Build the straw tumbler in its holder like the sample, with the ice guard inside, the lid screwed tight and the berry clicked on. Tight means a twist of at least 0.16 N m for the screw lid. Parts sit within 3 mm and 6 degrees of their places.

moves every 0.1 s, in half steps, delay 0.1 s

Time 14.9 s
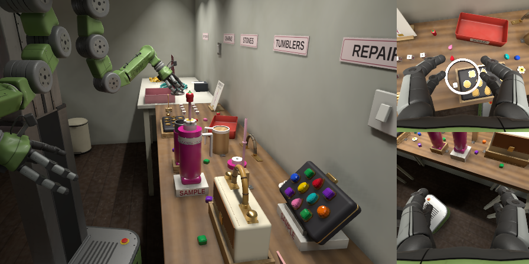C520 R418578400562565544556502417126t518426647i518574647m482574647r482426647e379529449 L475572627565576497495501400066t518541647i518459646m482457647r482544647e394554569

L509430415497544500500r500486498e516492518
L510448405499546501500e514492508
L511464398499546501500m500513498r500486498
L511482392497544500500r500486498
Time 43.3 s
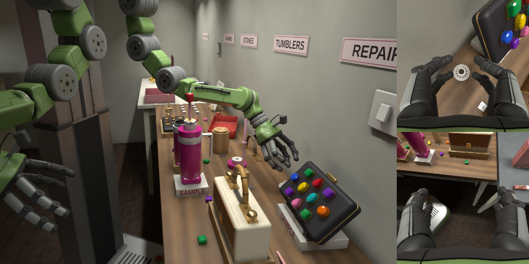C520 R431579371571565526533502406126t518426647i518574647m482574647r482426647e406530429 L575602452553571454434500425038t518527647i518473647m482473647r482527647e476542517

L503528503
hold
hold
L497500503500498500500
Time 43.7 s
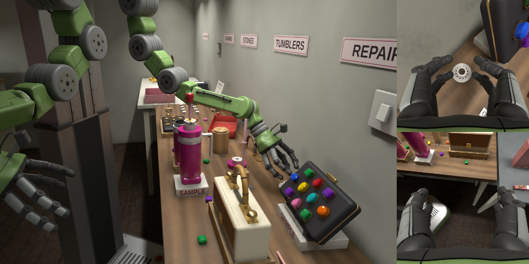C520 R431579371571565526533502406126t518426647i518574647m482574647r482426647e406530429 L576606452554571454435500424038t518527647i518473647m482473647r482527647e476543517

hold
hold
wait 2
L499496501
hold
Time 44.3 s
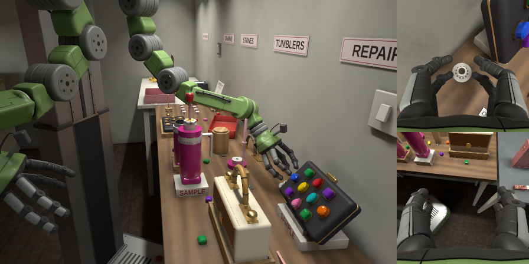C520 R431579371571565526533502406126t518426647i518574647m482574647r482426647e406530429 L576606452554571454435500424038t518527647i518473647m482473647r482527647e476543517

hold
hold
L511514497
L520528491
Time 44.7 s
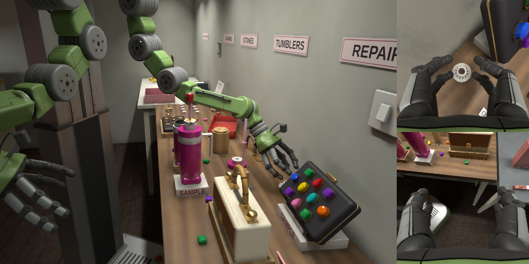C520 R431579371571565526533502406126t518426647i518574647m482574647r482426647e406530429 L576606452554571454435500424038t518527647i518473647m482473647r482527647e476543517

L517536494
L507534498
L499520501
L497506503499500499500
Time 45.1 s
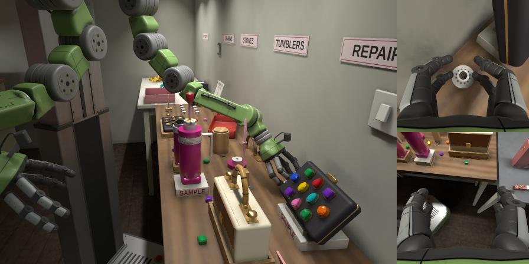C520 R431579371571565526533502406126t518426647i518574647m482574647r482426647e406530429 L579614450554571454435500424038t518527647i518473647m482473647r482527647e482541514

L497498503
hold
hold
hold
Lt500495500i500505500m500505500r500495500
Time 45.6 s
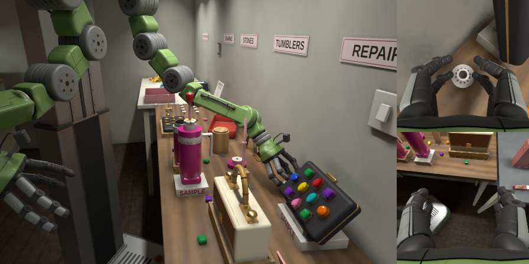C520 R431579371571565526533502406126t518426647i518574647m482574647r482426647e406530429 L579614450554570454435500424038t518527647i518473647m482473647r482527647e482541514

Lt500490500
L499498501t500495500i500505500m500506500r500495500
Lt500495500i500505500m500506500r500494500
Lt500497500i500505500m500505500r500495500
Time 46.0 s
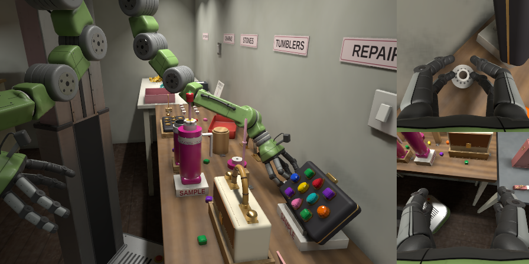C520 R431579371571565526533502406126t518426647i518574647m482574647r482426647e406530429 L579614450554570454435500424027t518520647i518477647m482477647r482523647e482541514

Lt500496499i500506498m500506498r500494498
Lt500487495i500518493m500518493r500482493
Lt500480491i500528487m500529486r500471486
Lt500485493i500522489m500527487r500473487
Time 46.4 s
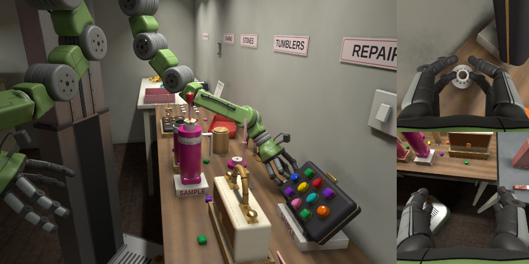C520 R431579371571565526533502406126t518426647i518574647m482574647r482426647e406530429 L579614450554570454435500424012t518514645i518486645m482482646r482519646e482541514

Lt500510505i500488506m500500501r500499501
Lt500511504m500500501
Lt500509504i500488505
Lm500502500r500497500
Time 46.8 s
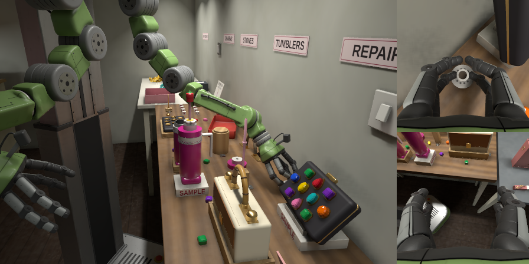C520 R431579371571565526533502406126t518426647i518574647m482574647r482426647e406530429 L579614450554570454435500424009t518514646i518489645m482481647r482519647e482541514

Lr500496499
L499488501m500503499
L499468501m500504499r500496499
L497444500500502500500m500505499r500496499
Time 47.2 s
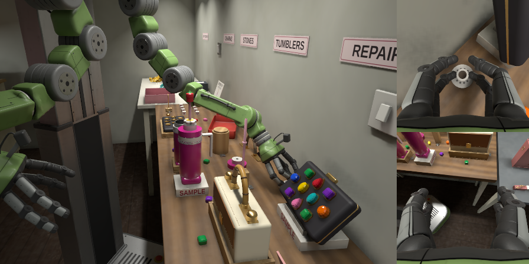C520 R431579371571565526533502406126t518426647i518574647m482574647r482426647e406530429 L579613450554570454435500424018t518517647i518483647m482480648r482519647e482541514

L490424499500504500500r500495499
L483408495500510500500e478502512
L477400492500520500500m500505498r500494498e483500512
L473396491500530500500m500506498
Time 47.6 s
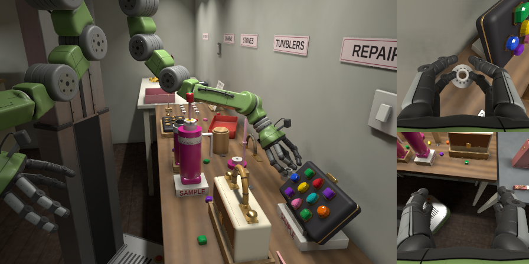C520 R431579371571565526533502406126t518426647i518574647m482574647r482426647e406530429 L577598449553570452433500426018t518517647i518483647m482481648r482519648e477541516

L471396490499536501500
L466400487499538501500m500507498r500494498
L458402483500540500500
L450406480500540500500m500507497
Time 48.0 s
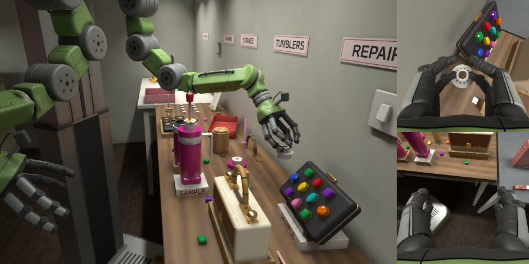C520 R431579371571565526533502406126t518426647i518574647m482574647r482426647e406530429 L570577447540570441417500444018t518517647i518483647m482481647r482518647e477539518

L444410478500540500500r500493497
L437416474499540501500m500508497
L434420471500540503500
L434424471500534503500
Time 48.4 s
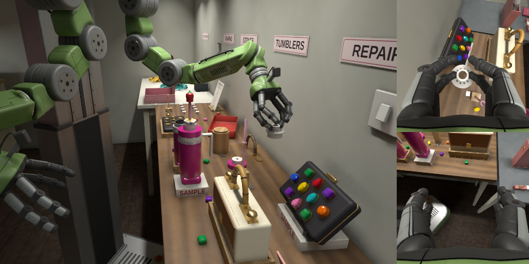C520 R431579371571565526533502406126t518426647i518574647m482574647r482426647e406530429 L558558442523570433405501469018t518517647i518483647m482481647r482519647e478534518

L434428471500524500500r500492498
L441438475499514501500m500509498
L454452482m500509497
L470468488r500491497
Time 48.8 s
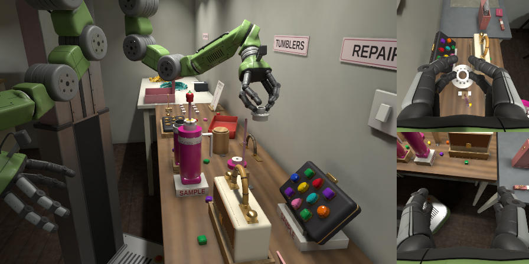C520 R431579371571565526533502406126t518426647i518574647m482574647r482426647e406530429 L545544436511570430401501486018t518517647i518483647m482482647r482519647e477530516

Lm500509497
Lr500490497
Lm500509497
hold
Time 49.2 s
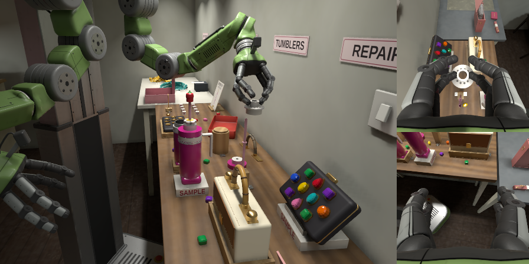C520 R431579371571565526533502406126t518426647i518574647m482574647r482426647e406530429 L541540434509570430401500486018t518517647i518483647m482482647r482519647e476529515

Lm500510497r500489497
hold
Lr500489496 B499501503
B496506513
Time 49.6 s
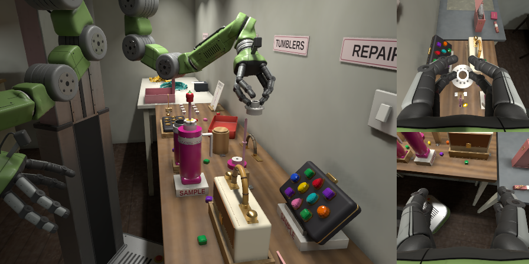C520 R431579371571565526533502406126t518426647i518574647m482574647r482426647e406530429 L541540434509570429401500486018t518517647i518483647m482482647r482518647e476529515

Lr500488496 B491512528
Lm500511497 B485519543
B481524555
B478528565
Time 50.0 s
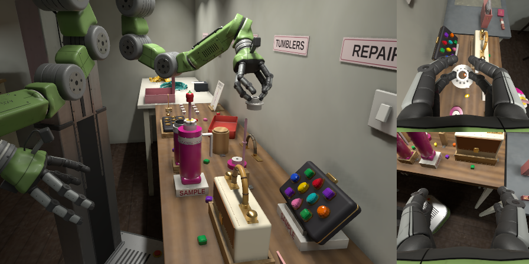C520 R441579380568565533542502409126t518426647i518574647m482574647r482426647e409529435 L545540453516571431403500477018t518517647i518483647m482481647r482518647e473529526

Lm500512496r500488496 B475530571
B474532574
L496498496 B474531574
Lm500513496 B475530571
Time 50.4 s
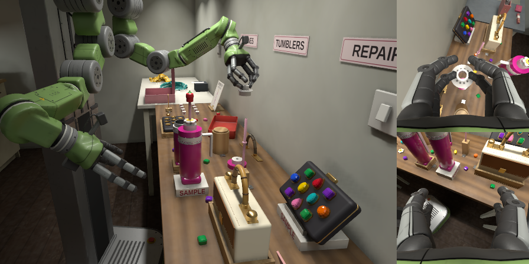C520 R458578406560565546560502420126t518426647i518574647m482574647r482426647e416529451 L544540499530570435410499457018t518517647i518483647m482481647r482518647e460529553

B478527564
Lm500513495r500487496 B482523554
Lm500513495 B486517542
B490512528
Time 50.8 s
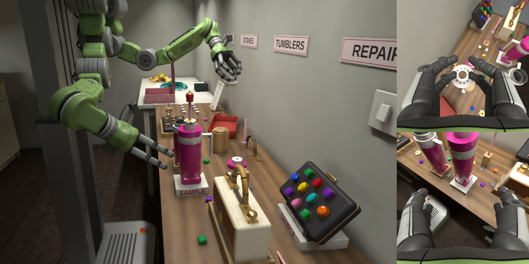C520 R468578430551565556573502432126t518426647i518574647m482574647r482426647e419530467 L536540537541570442419499442018t518517647i518483647m482482647r482518647e443529576

Lm500513495r500487495 B495506514
Lr500486495
Lm500513495
hold
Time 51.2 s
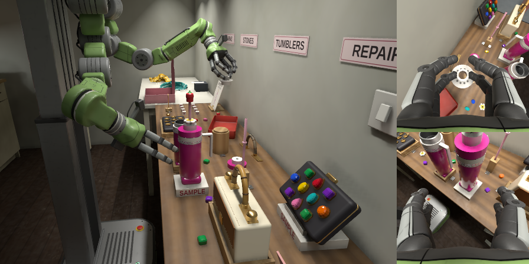C520 R469578434549565558576502435126t518426647i518574647m482574647r482426647e419530472 L534540544543570443421499439018t518517647i518483647m482482647r482518647e437529581

Lm500514495
hold
Lr500485495
Lr500485494
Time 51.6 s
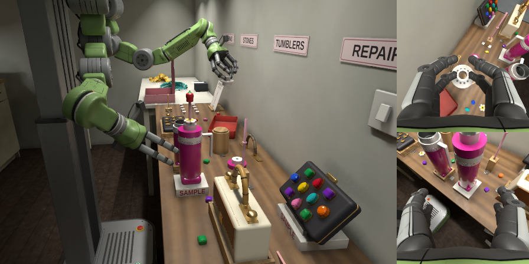C520 R470579434549565558576502435126t518426647i518574647m482574647r482426647e419530472 L534540543543570443421500439018t518517647i518483647m482482647r482518647e437529581

hold
hold
Lr500485494
hold
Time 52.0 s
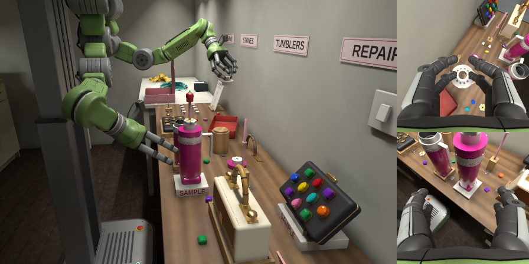C520 R469579434549565558576502435126t518426647i518574647m482574647r482426647e419530472 L534540544543570443421499439018t518517647i518483647m482482647r482518647e437529581

Lr500484494
L493500499m500515494
L482504484500502500500
L471512464500506500500
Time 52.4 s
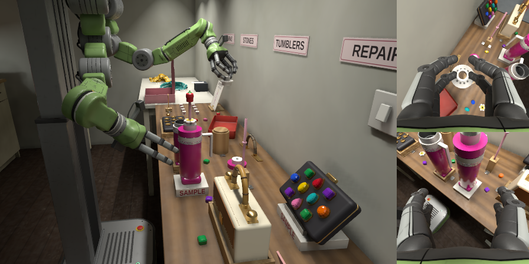C520 R469578434549565558576502435126t518426647i518574647m482574647r482426647e419530472 L532540542543570443421499439018t518517647i518483647m482482647r482518647e436529581

L456522442500514500500
L445526427500524500500
L438530420500534500500
L438530417499538499500m500516494r500483494
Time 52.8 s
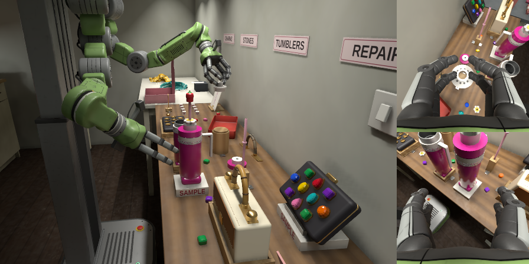C520 R469579434549565558576502435126t518426647i518574647m482574647r482426647e419530472 L522546527533571438412500453018t518517647i518483647m482482647r482518647e431532578

L438530417499540499500
L438532417499542501500
L438530417499542501500
L438530417499540501500r500483493
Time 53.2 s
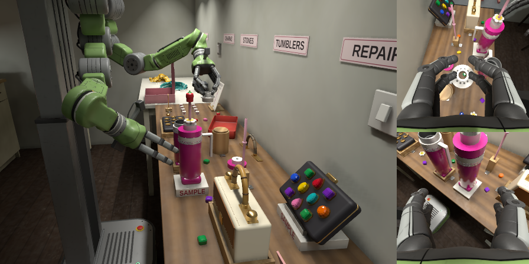C520 R469579434549565558576502435126t518426647i518574647m482574647r482426647e419530472 L510552512516570431403500477018t518517647i518483647m482482647r482518647e429533575

L438530417500540500500
L438530417500536500500
L438530420500528500500m500517494
L442526427500518500500
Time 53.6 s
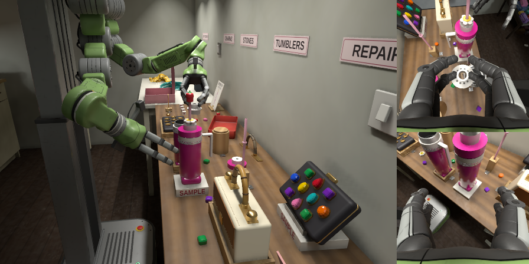C520 R469579434549565558576502435126t518426647i518574647m482574647r482426647e419530472 L496559494497571429400500504018t518517647i518483647m482482647r482518647e430534570

L457518446r500482493
L472510468497502500500
L484506485
L491502492
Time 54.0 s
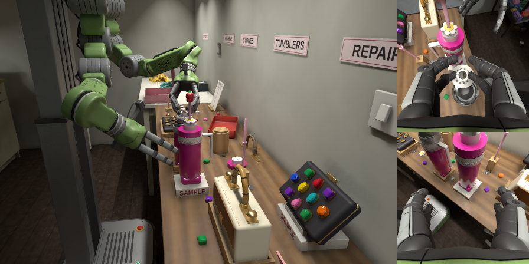C520 R469579434549565558576502435126t518426647i518574647m482574647r482426647e419530472 L488563483493570429400499510018t518517647i518483647m482482647r482518647e428535566

L496500496m500518493
L496500499
hold
hold
hold
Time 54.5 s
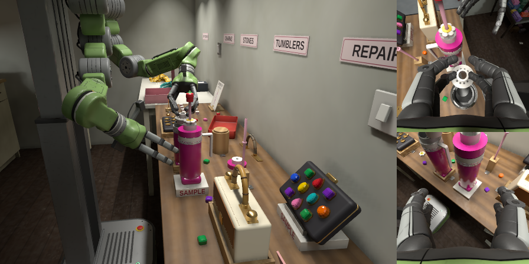C520 R469579434549565558576502435126t518426647i518574647m482574647r482426647e419530472 L487563482493570429400499509018t518517647i518483647m482482647r482518647e427535566

hold
Lm500519493r500481493
L497498503
hold
L497498503
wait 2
L498500517m500519492
L497502533m500520492
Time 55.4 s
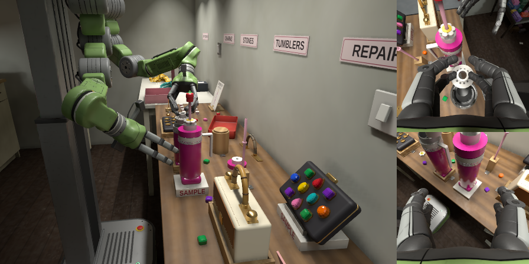C520 R469579434549565558576502435126t518426647i518574647m482574647r482426647e419530472 L487563483493570429400499509018t518517647i518483647m482482647r482518647e427536566

L494504541
L493504543
L496510537r500480493
L495516526
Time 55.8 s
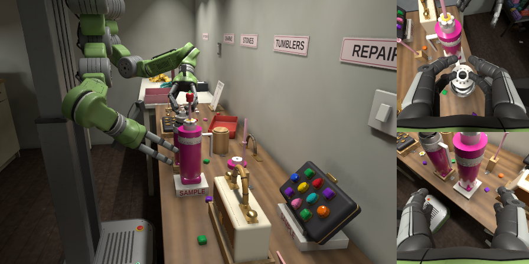C520 R469579434549565558576502435126t518426647i518574647m482574647r482426647e419530472 L487564491493570429400499509018t518517647i518483647m482482647r482518647e424536569

L498518514r500480492
L497516506
L499512501
L499508501
